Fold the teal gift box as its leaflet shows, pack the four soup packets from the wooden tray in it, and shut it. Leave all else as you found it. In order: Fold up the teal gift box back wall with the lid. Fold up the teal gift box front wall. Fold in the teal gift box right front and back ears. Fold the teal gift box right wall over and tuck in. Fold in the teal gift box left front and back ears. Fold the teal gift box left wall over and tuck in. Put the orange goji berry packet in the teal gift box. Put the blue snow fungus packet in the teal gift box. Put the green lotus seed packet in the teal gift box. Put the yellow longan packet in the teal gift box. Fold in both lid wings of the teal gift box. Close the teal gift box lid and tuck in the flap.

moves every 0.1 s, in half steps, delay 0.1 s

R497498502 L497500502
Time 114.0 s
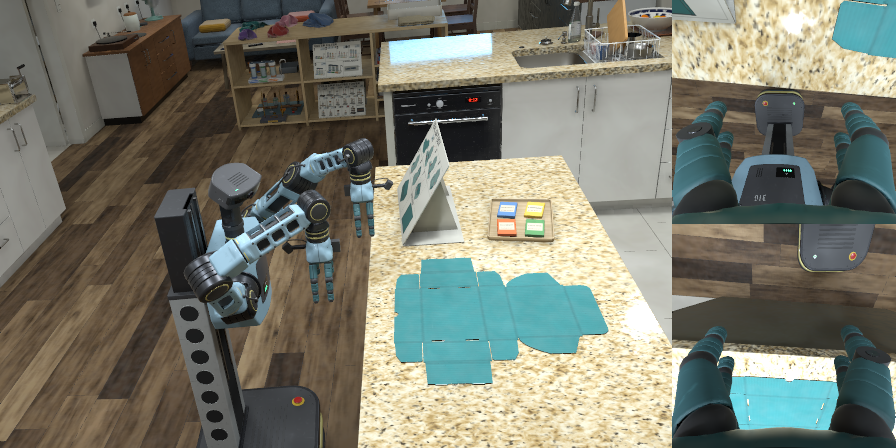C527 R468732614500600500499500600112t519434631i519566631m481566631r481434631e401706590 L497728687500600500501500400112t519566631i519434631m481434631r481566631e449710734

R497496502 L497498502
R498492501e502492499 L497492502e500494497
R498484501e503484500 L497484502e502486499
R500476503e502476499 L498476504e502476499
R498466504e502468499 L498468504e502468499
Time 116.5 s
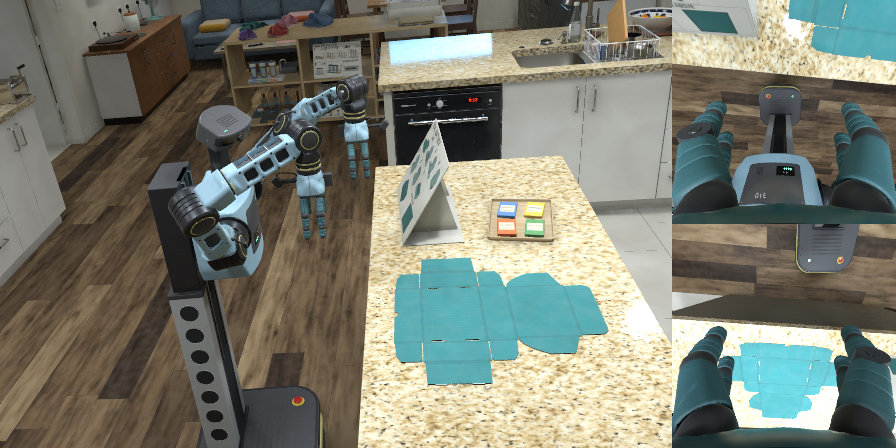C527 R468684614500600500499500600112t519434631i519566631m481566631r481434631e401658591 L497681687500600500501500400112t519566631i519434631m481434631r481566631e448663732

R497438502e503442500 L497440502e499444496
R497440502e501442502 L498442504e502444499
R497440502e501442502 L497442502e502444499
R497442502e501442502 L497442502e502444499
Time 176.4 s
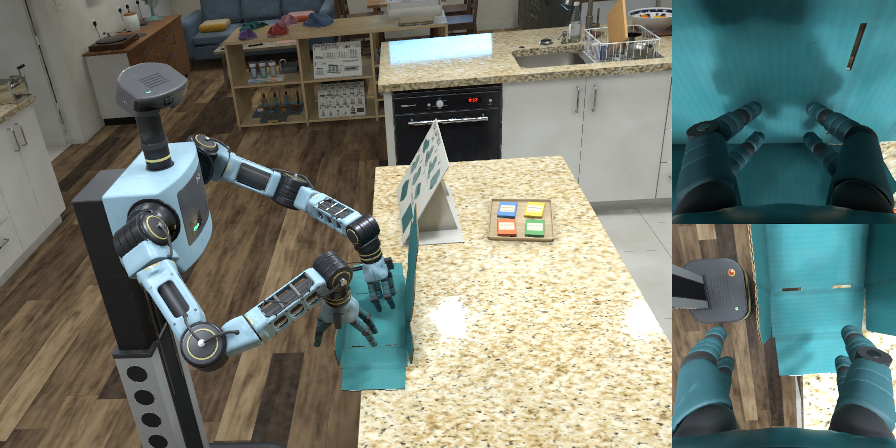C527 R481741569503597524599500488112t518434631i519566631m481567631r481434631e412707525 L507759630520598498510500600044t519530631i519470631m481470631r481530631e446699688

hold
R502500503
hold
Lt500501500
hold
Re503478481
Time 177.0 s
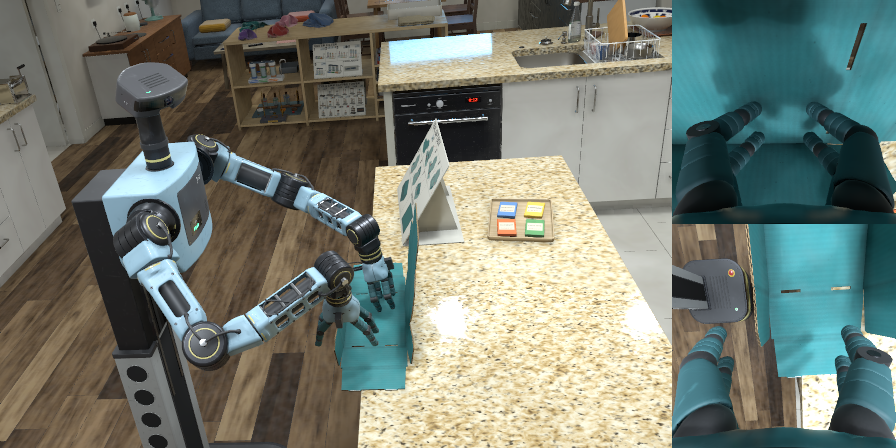C527 R481741569503597524599500488112t518434631i519566631m481567631r481434631e413707526 L507759630520598498510500600044t519530631i519470631m481470631r481530631e446699688

Re506456464 Li500496502
Re509440454
Re509434454
Re511434460
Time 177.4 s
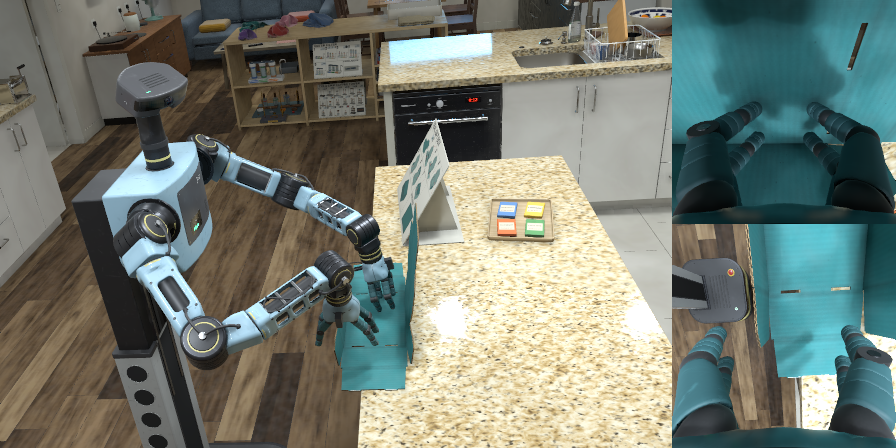C527 R481741569504597524599499488112t518434631i519566631m481567631r481434631e414699520 L507759630520598498510500600044t519530631i519470631m481470631r481530631e446699688

Lt500500501
hold
Re501486492
hold
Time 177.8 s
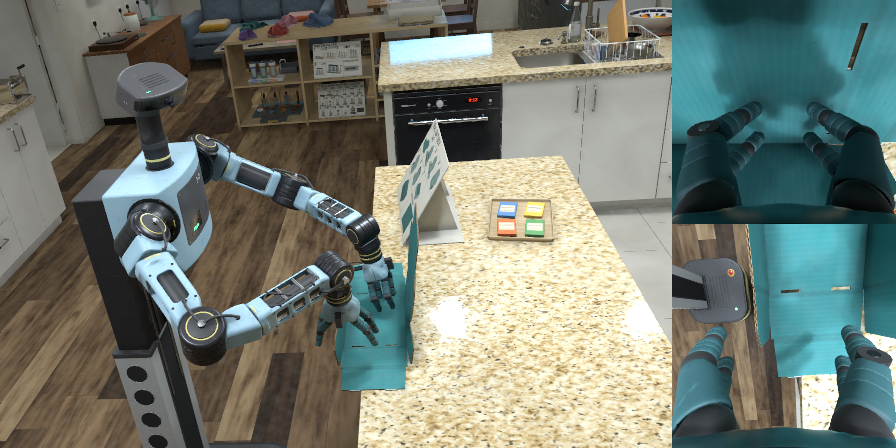C527 R481741569503597524599500487112t518434631i519566631m481567631r481434631e415693516 L507759630520598498510500600044t519530631i519470631m481470631r481530631e446699688

hold
hold
R501506502498500501500t500501500i500499500m500498500r500501500
R503532500492498499500t500503501i500495502m500495502r500505502 Lt500500501
R504564499484498499500t500510503i500485504m500485504r500515504
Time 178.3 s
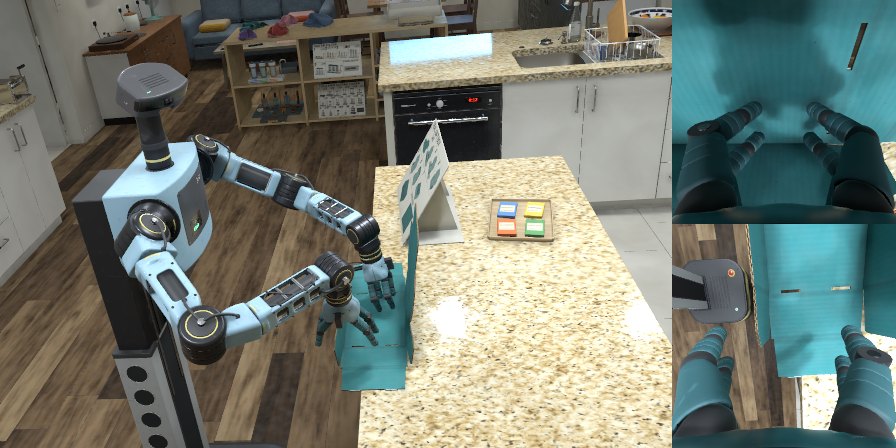C527 R481741569503597524599500487112t518435631i519565631m481566631r481435631e415693516 L507759630520598498510500600044t519530631i519470631m481470631r481530631e446699688

R507586500479498498500t500504501i500495502m500496502r500505502 Li500495501
R509590499476498497500t500511503i500482504m500482504r500518504
R518566497482496495500t500499498i500503497m500503497r500497497
R528536495489496495500t500499498
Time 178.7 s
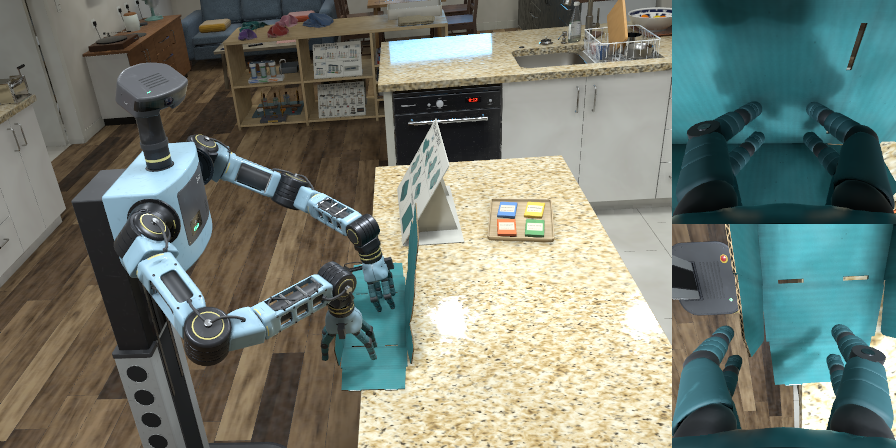C527 R482754569504599513599498489093t518443634i519553635m481554635r481447635e417697520 L507759630520598498510500600044t519530631i519470631m481470631r481530631e446699688

R536514492495496496500t500497497i500507496m500507496r500493496
R540504494t500501499i500501498m500501498r500499498
R539500497499498496500t500504499i500497499m500497499r500503499
R538500502t500499500i500495500m500496500r500505500
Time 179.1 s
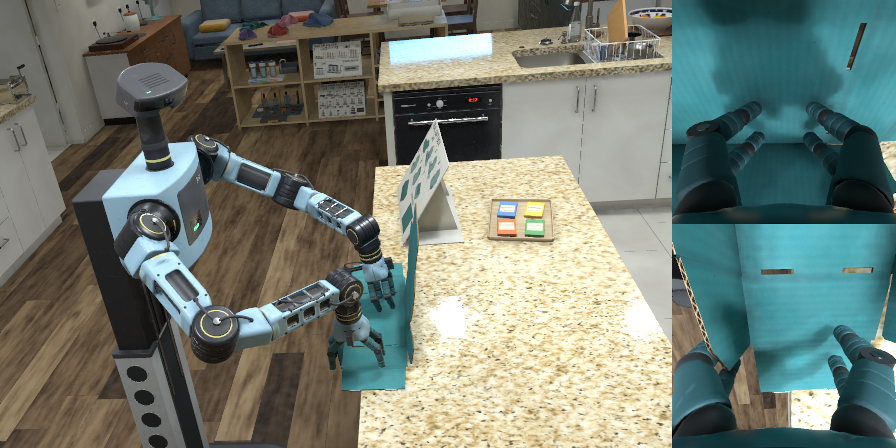C527 R488757567505599510600496491099t518442631i519558631m481558631r481442631e420697523 L507759630520598498510500600044t519530631i519470631m481470631r481530631e446699688

R538500505500502497500i500495500m500496500r500505500
R537500511i500495500m500496500r500505500
R534500518500504500500i500495500m500496500r500505500
R532502524498504501500i500495500m500496500r500505500
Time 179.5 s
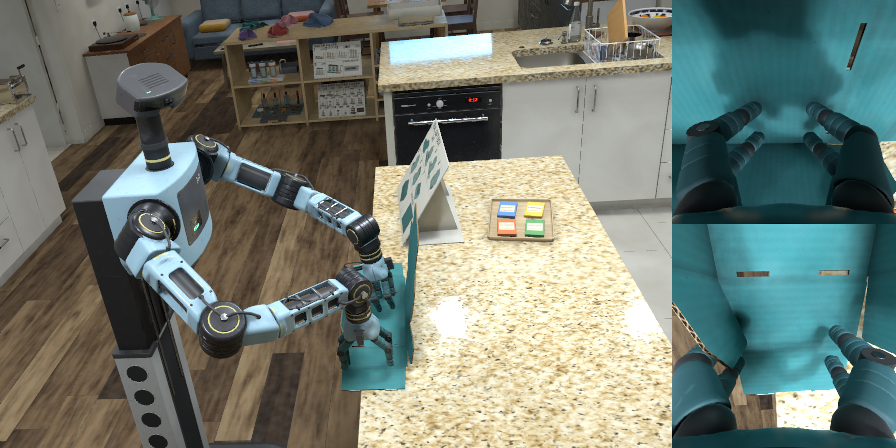C527 R494757568506599510599495491096t518440631i519552631m481553631r481448631e424697527 L507759630520598498510500600044t519530631i519470631m481470631r481530631e446699688

R530502533498504501500i500495500m500496500r500505500
R529502541498504501500i500495500m500496500r500505500
R526502562501506502500i500495500m500496500r500505500
R523500572500508500500i500497500m500495500r500503500
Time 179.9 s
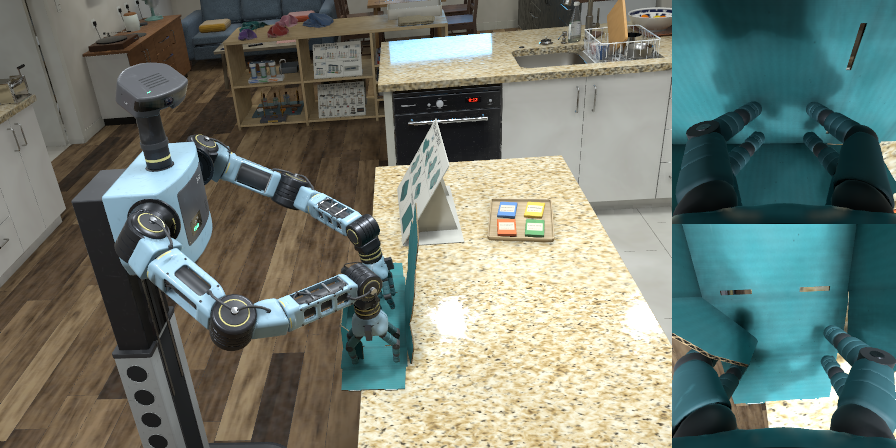C527 R498757573506599510599496489091t518440631i519547631m481549631r481453631e429697534 L507759630520598498510500600044t519530631i519470631m481470631r481530631e446699688

R514500541505516494500t500506501i500492500m500492500r500508500
R503498493509526489500t500516502i500479498m500479499r500521498
R495496445513534481500t501528501i500464493m500464494r500536493
R493496417517534479500t501530499i500462490m500460490r500538490e434502417 Li500497502
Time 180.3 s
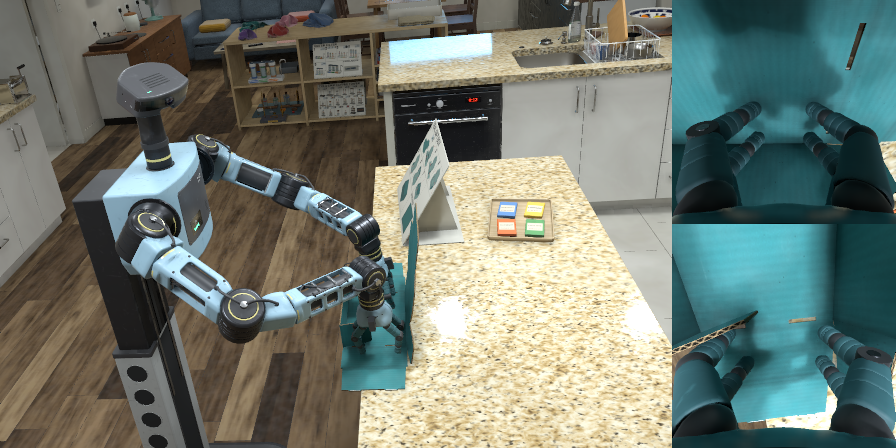C527 R500757578510599512598493479068t518450633i519534631m481536631r481466631e427699533 L507759630520598498510500600044t519529631i519469631m481470631r481530631e446699688

R505494413517516479500t500515499i500483496m500481496r500517496 Lt500502501
R523494421512492482500t500500499i500511503m500510502r500489503
R545492432506466484500t500477499i500542507m500541506r500458507
R559492441502448486500t500492500i500519505m500518504r500481505
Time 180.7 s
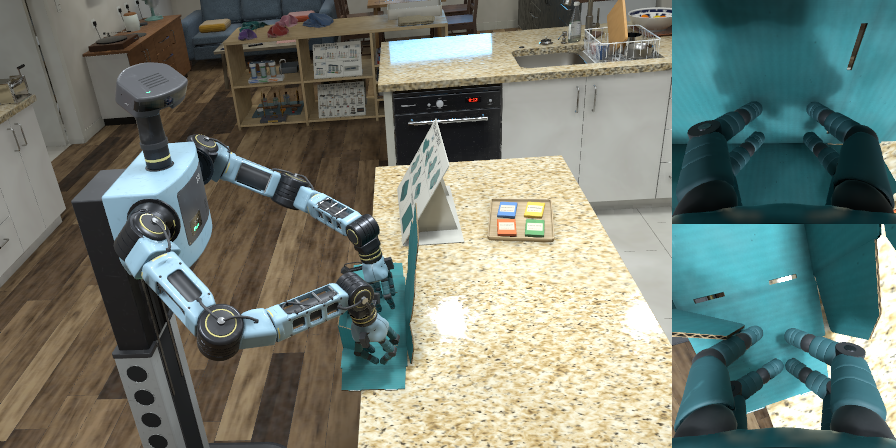C527 R502756565522596519595484472031t519468632i519516627m481516628r481484627e420697524 L507759630520598498510500600044t519531631i519471631m481470631r481530631e446699688

R566490451500438486500t500494499i500519501m500519501r500481501
R561490465498440487500t500490499i500519499m500518499r500481499
R532494500499456491500t500476500i500531500m500531500r500469500
R500496534t500490501i500511501m500511501r500489501 Lt500501500i500495501
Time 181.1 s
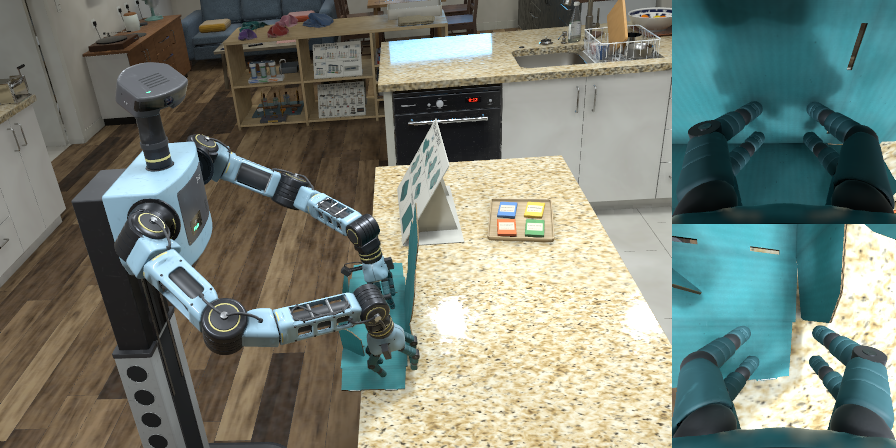C527 R512754557521594527597477503075t519453631i519544631m481544631r481456631e426695528 L507759630520598498510500600044t519530631i519470631m481470631r481530631e446699688

R478502542498490504500t500495499i500508499m500508499r500492499 Lt501500500
R472506529496496512500t500499499i500503499m500504499r500497499 Lt501500500
R472508512495498518500 Lt500500501
R472508505495498521500t500499500i500502500m500502500r500498500 Lt500500501
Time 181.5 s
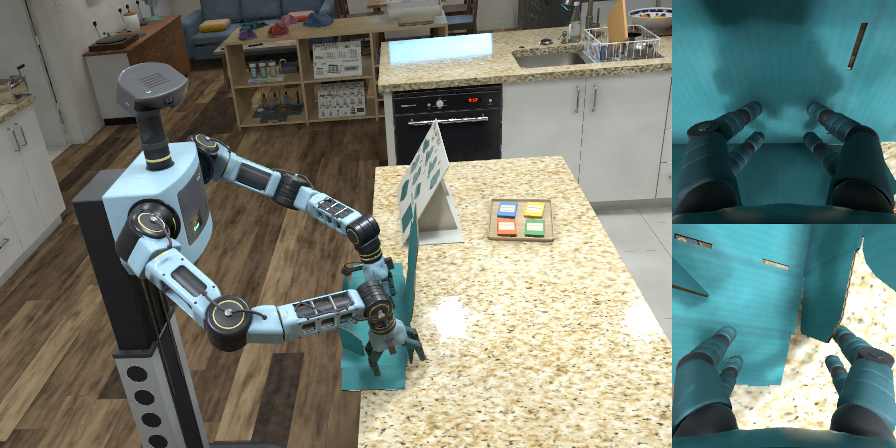C527 R509754562517595528597479510100t519442631i519558631m481558631r481442632e426695528 L507759630520598498510500600044t519530631i519470631m481470631r481530631e446699688

R472510502495496521500t500501500i500499500m500499500
R472510502495496521500t500504500i500499500m500496500r500504500
R472510502494496519500t500508501i500487502m500488502r500512502
R472508505494494516500t500517503i500471503m500473503r500528503
